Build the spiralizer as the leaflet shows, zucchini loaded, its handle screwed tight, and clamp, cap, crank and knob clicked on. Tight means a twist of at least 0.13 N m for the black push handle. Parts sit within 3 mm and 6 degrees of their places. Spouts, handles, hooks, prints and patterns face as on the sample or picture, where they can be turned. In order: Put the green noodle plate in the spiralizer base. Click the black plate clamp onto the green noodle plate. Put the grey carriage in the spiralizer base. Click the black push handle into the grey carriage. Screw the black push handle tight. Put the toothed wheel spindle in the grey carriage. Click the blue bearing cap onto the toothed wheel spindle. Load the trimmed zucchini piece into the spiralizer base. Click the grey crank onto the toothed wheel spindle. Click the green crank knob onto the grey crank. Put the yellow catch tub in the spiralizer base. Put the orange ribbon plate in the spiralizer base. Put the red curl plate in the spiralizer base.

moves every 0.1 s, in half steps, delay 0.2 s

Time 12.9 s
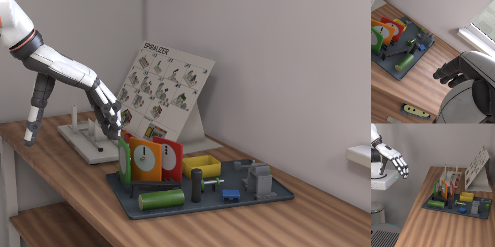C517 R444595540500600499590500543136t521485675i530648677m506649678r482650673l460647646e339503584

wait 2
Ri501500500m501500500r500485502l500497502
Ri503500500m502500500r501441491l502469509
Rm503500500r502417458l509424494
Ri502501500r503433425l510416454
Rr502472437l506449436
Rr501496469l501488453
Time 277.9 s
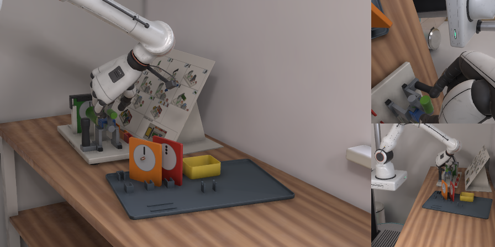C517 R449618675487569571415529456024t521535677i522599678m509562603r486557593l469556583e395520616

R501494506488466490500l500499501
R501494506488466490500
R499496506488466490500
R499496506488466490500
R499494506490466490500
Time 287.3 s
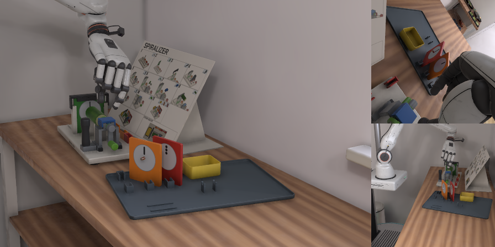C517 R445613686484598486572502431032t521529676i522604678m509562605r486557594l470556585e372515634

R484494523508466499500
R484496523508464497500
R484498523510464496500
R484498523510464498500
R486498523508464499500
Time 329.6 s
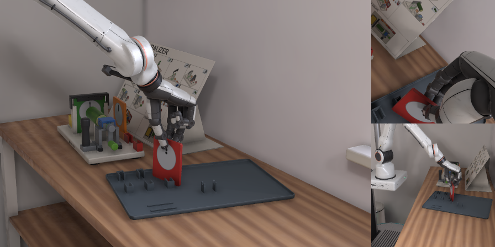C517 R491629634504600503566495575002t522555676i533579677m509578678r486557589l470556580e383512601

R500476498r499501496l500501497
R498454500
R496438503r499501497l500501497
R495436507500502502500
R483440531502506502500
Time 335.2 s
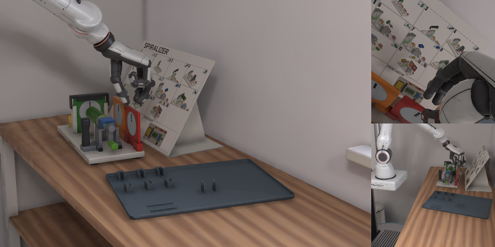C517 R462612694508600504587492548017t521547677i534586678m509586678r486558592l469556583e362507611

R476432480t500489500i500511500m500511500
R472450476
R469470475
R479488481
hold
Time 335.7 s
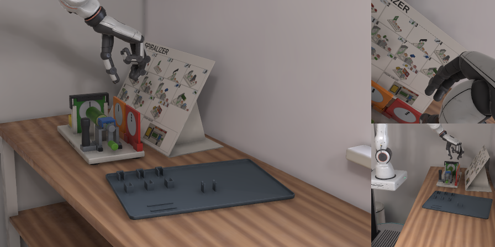C517 R456595690508600504587491548038t521537677i534596678m509596678r486557593l470556584e352505602

hold
R500500498
hold
hold
hold
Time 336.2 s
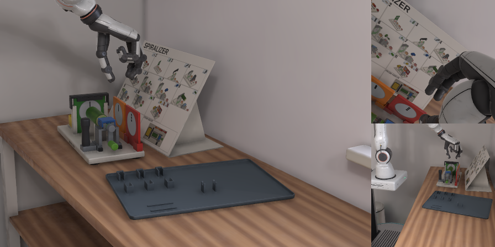C517 R454595688507600503588492548039t521536676i534597678m509597678r486557593l470556584e349505600

hold
hold
hold
hold
hold
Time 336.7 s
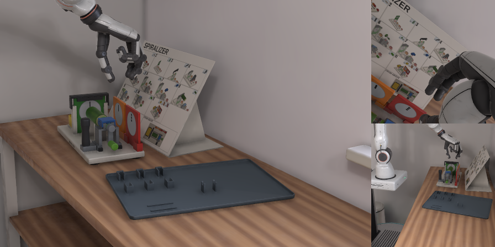C517 R454595688507600503588492548039t521536676i534597678m509597678r486557593l470556584e349505600

hold
hold
hold
hold
hold
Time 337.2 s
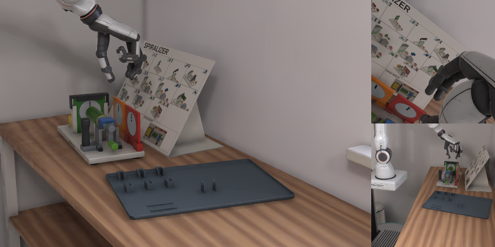C517 R454595688507600503588492548039t521536676i534597678m509597678r486557593l470556584e349505600

done
